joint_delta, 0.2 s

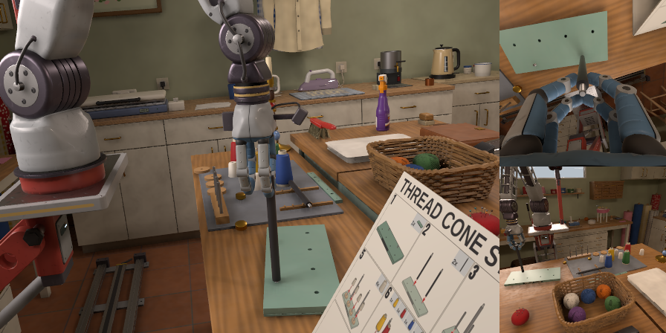R joints 26 24 129 -1 26 82, 588 -184 203, 0 -1 -100, -31 -95 1, 10, tips 18 -13 146, 18 13 146, -18 5 143, -18 -6 143. Torso joints 523. Base. Camera 486 -947 458, 11 96 -27, 99 -14 -8

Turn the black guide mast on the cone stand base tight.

R487501497510502813490t500515493i499477489m500485492r500514493 B500500500
